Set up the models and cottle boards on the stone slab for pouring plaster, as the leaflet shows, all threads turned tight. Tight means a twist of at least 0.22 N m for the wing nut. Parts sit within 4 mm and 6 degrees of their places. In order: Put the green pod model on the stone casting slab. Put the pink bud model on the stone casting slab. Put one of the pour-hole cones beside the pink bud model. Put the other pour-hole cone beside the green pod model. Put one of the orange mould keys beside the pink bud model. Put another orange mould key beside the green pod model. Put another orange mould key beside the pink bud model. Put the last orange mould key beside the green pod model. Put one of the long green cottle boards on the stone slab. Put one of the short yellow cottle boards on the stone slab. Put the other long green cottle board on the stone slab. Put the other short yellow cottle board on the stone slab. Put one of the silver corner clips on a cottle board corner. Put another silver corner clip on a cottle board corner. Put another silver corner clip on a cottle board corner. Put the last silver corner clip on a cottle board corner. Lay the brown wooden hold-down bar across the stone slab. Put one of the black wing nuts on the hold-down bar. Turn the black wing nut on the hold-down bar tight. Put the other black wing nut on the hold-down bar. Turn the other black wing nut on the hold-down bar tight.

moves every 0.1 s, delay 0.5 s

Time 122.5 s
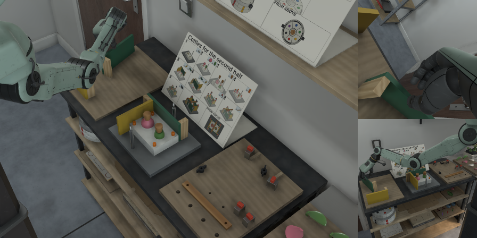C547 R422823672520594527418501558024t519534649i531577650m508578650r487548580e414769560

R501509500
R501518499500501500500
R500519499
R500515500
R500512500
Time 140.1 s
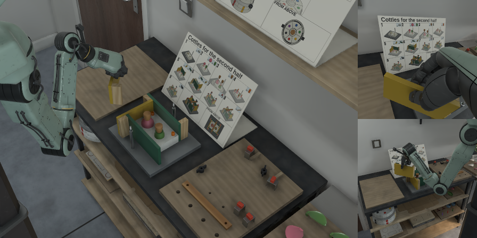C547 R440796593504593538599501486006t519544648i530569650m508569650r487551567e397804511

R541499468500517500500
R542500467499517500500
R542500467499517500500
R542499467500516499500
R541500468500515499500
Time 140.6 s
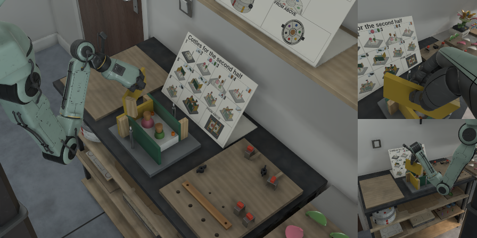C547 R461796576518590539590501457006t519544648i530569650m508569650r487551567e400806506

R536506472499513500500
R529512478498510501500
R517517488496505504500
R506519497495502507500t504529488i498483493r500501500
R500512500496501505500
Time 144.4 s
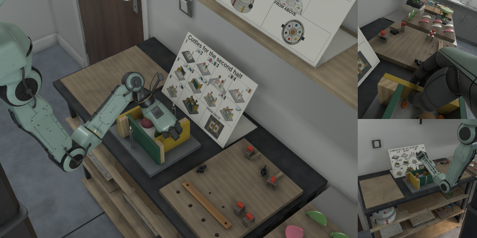C547 R496832549525595518558501418011t519541648i532570650m508571650r487552567e407806499

R500490500
R500484500
R500481500r500500501
R500484500r500500501
hold
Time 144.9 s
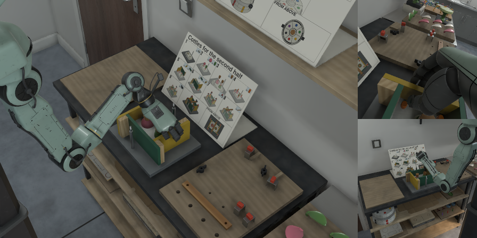C547 R496831549525595518558501418022t519535648i531577650m508577650r487548576e407806500

hold
hold
hold
Rt500499501i500502501m500499500
Rt500489502i499514503m499491493
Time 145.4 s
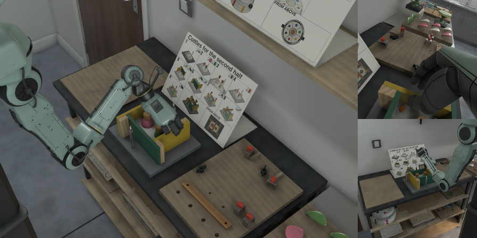C547 R496823549525595519558501418022t519536648i531577650m508577650r487548579e409805502

Rt500472503i496530503m498478472
Rt500461500i492540499m499476453
Rt501463497i494532496m500487452
Rt500477496i495519496m501498470
Ri495507497m501499490
Rm501500496
hold
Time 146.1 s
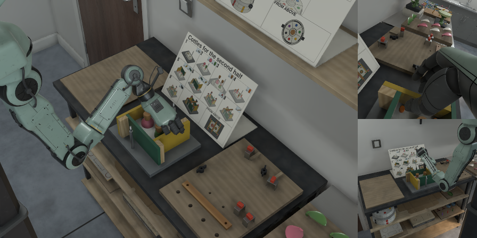C547 R496823549525595518558501418051t519510652i527606653m506555621r487548580e409805502

R506496492500497500500t500503501i499499500
R517489478499491501500t500507501i500497500
R525489466498486501500t500510501i500494500
R529495461498484501500t500511500i500493499
R529500462498482501500t500510500
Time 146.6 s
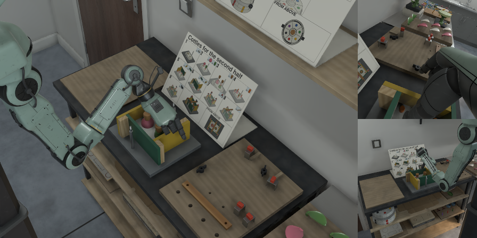C547 R496823549525595518558501418079t519488648i520620650m508552591r487548580e409805502

R528501464498482501500t500510500
R527501466498482500500t500511500i500498499
R526501466497482500500t500511500i500494500
R525501467497482500500t500510500i500491500
R525500468498482500500t500510500i500489500
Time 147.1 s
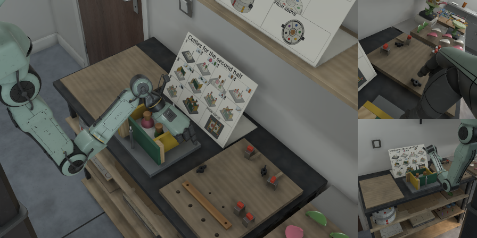C547 R507820534518596521575500433062t520500649i520609652m508552590r487548580e409806496

R525500468498483499500t500509500i500489500
R525501468497483499500t500509500i500489500
R524501469497482499500t500509500i500489500
R525501469497482499500t500509500i500489500
R525501468497482499500t500509500i501489500
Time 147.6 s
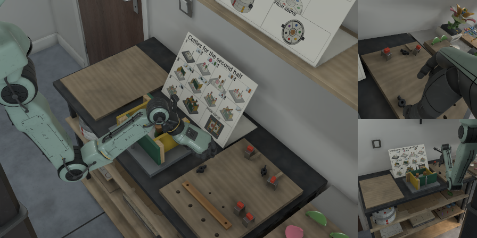C547 R522821515508597521593500464042t520515649i520601650m508552590r487548580e413806489

R524500468498482499500t500502499i500496499m500500499
R524500468498483499500t501512497i502486497m500500497r500500498
R525501468497483499500t500501500i500497500m500501500r500500501
R526501467497482499500t500501501m500500501r500500501
R526501466497482498500t500501500i500500501m500500501r500500501
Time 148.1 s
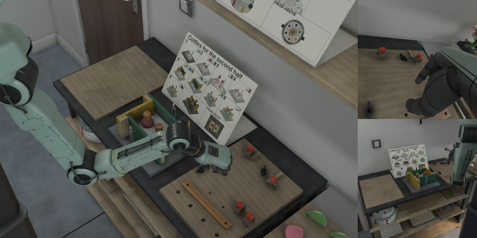C547 R535822497502598518600499498020t519529649i520584650m508552590r487548580e424803483

R526501465498483498500t501515496i502485496m500500497r500500497
R525501466498485498500t500501500i500499500m499500500r500500499
R522504470498486498500i499505501m500500501
R516514478498488498500m500500502r500500502
R511519486499492499500r500500501
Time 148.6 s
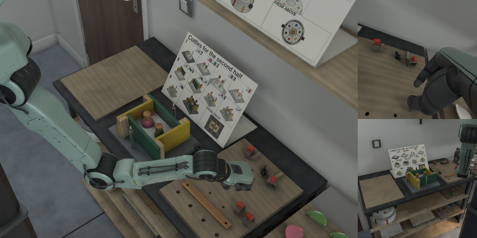C547 R549822479497599513594498533011t519534649i521577650m508552590r487548580e442795473

R505513494
R501503498499499499500t500499500
R499500501499500499500
R499500501
R499502500
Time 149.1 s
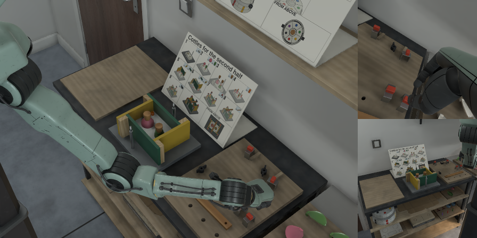C547 R561827463497600509582497558009t519536648i521576650m508553590r487548580e459781462

R500510500500499500500
R500517500500498500500
R501517501
R500514501
R499512500
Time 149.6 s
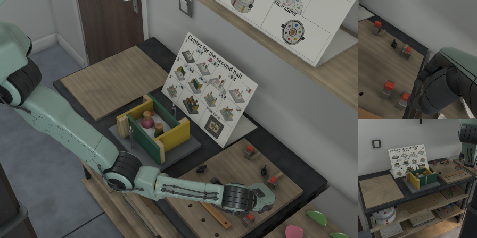C547 R562829462497600509581497559010t519535648i521577650m508553590r487548580e460779461

R499509500
R500505500
hold
hold
Rt500502500i500498500
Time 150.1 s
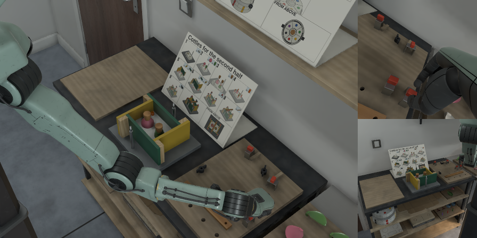C547 R562837462497600509580497561010t519535648i521577650m508553590r487548580e461778460

Rt500504500i501495500
Rt500504500
Rt500504500i501495500
Rt500504500i500495500
Rt500504500i500495500
Rt500501500i500498500
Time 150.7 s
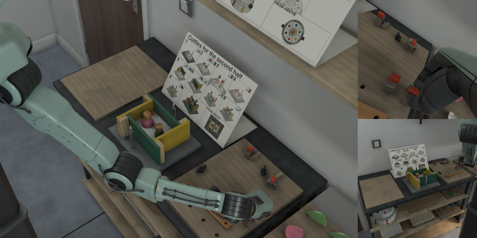C547 R562839462497600509580497560009t519536648i521576650m508553590r487548580e461779460

Rt500504499i501495498m500500498r500500499
Rt501508497i502491496m500499496r500500496
Rt501510497i502490497
Rt501511497i501490497m500500496r500500496
Rm500500496r500500497
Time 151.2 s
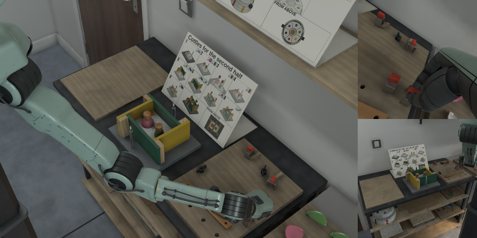C547 R562839462497600509580497560002t520540649i521570651m508553590r487548580e461779460

Rt501510497m500500496r500500497
Rm500500496r500500497
Rm500500496r500501497
R500498500
R500494500m500500496r500501497
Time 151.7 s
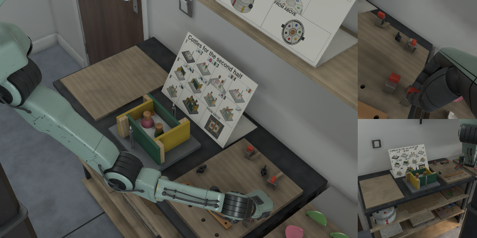C547 R562839462497600509580497560000t519541648i522569650m508552585r487548575e461779460

R500487500
R500475500
R498464502m500502499r500501498
R492457508
R485456516
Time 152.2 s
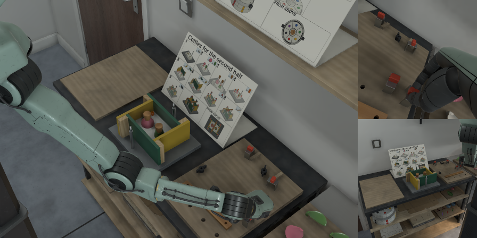C547 R562838462497600508580497560000t519541648i521569650m508552579r487550570e461779460

R477465524
R470475530
R466484535
R464490538
R462495539
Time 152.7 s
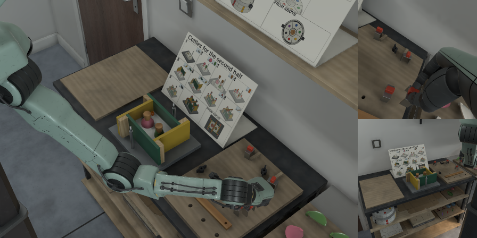C547 R560821464498600508580497560001t519541648i521569650m508554576r487551568e459780461

R461498540
R461500540
R462500539501499501500
R462500539
R461501540
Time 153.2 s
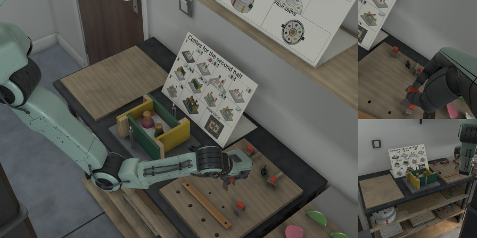C547 R542810482498600508580497560001t519541648i521569650m508554576r487551567e448791470

R462501541
R464500542
R467500544
R469500545
R471500546
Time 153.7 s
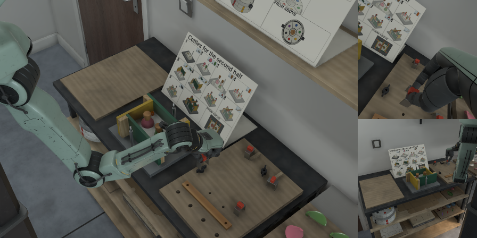C547 R520809504498600508580496560001t519541648i521569650m508554576r487551567e431801479

R473500547
R474500547
R475500548
R477500549
R477500549
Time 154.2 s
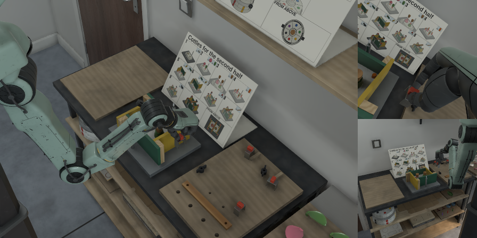C547 R501809528498600508580497561001t519541648i521569650m508554576r487551567e416806486

R477500549
R478499549501499500500
R478499549
R478500549
R480500546
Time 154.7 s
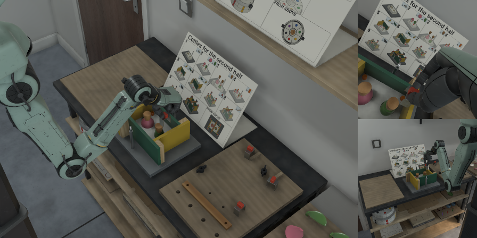C547 R486810558497600508579497561001t519541648i521569650m508554576r487551567e409806494

R482500540
R487505529
R492509518
R496507507
R499503501
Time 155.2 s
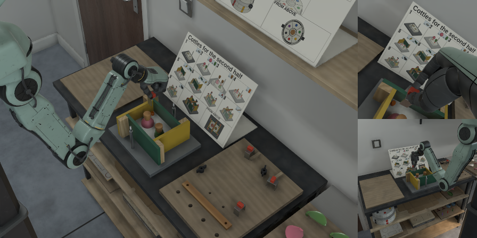C547 R475810583497600508579497561001t519541648i521569650m508554576r487551567e410805502

hold
hold
R501502499500502500500
R501505499500503500500
R500508499501502500500
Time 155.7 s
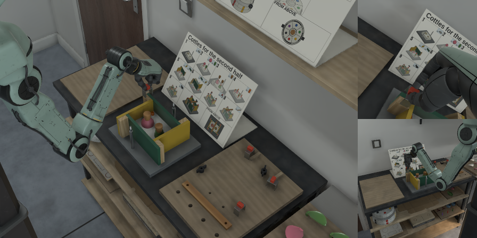C547 R469813594497600508579497561001t519541648i521569650m508554576r487551567e409804508

R500511500
R500514500
R500516500
R500514500
R500509500
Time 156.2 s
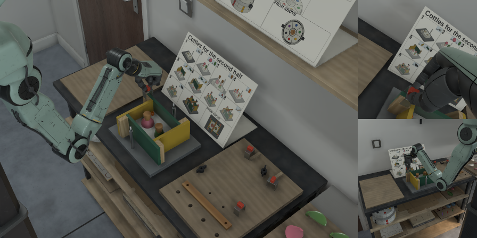C547 R470814594497600509581497559001t519541648i521569650m508554576r487551567e409804507

R500505499t503510497r500501500
hold
hold
hold
Rt501505499i501495499
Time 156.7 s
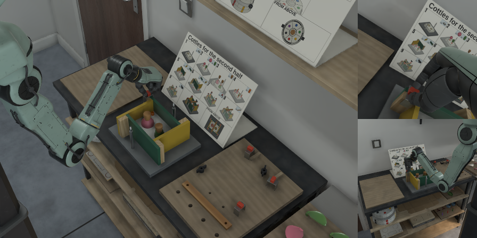C547 R470822594497600509581497559001t519541648i521569650m508554576r487551567e406805504

Rt499500500i500500501
Rt500499500i500501500
hold
Rt500499500i500501499
Rt500499500
Rt500496500i499504500
hold
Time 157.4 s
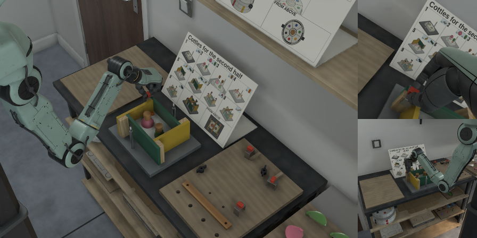C547 R470823594498599510581496559003t520540649i521570651m508554576r487552567e406805503

Ri499504500m500500502r500499503
Rt500499500m500498508r500497507
R501494499499500500500t500499500i500503500m500499505r500497508
R502482497t500495500i499506500m500499508r500498508
R509478489499499499500m500500506r500500505
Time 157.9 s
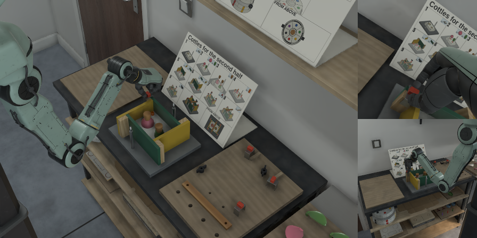C547 R470823594498600510581496559008t520536649i521574650m508554576r487552567e406805503

R521484477498498498500m499500506r500500503
R529492466497498498500t500499500i500501500r500500502
R532497461497498499500m500500502
R534499460497498498500
R534499461497497497500m500500501
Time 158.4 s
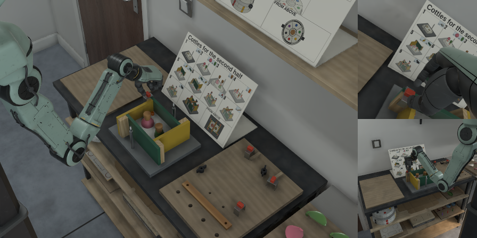C547 R471818593498600509581496559014t519533649i520579650m508553584r487548577e407805504

R533500461496497497500
R533500461496497497500
R534500461496497497500
R535500462496497497500
R536500463496497497500
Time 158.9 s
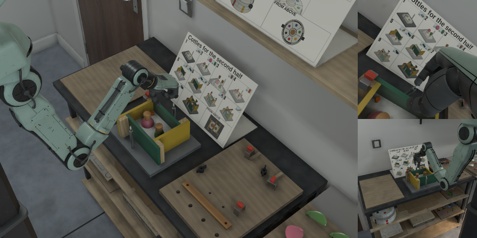C547 R488814573501600504578496563017t519531649i520582650m508552589r487548580e412805501

R538500465496498497500
R540500467497498496500
R541500469497497496500
R542500470496497497500
R543499472496497496500
